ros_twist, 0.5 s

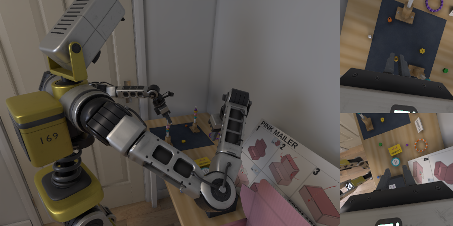R 444 -296 224, 22 36 -91, 86 -52 0, 34. L 570 113 92, 39 -17 -91, -40 -92 0, 12. Base. Camera -157 -646 648, 63 65 -44, 72 -69 0

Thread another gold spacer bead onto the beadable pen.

right_twist: {linear: {x: 0.000, y: 0.000, z: 0.000}, angular: {x: 0.00, y: 0.00, z: 0.00}}
right_gripper: {position: 0.034}
left_twist: {linear: {x: -0.190, y: -0.010, z: 0.088}, angular: {x: 0.01, y: 0.00, z: 0.04}}
left_gripper: {position: 0.000}
cmd_vel: {linear: {x: 0.000, y: 0.000}, angular: {z: 0.000}}
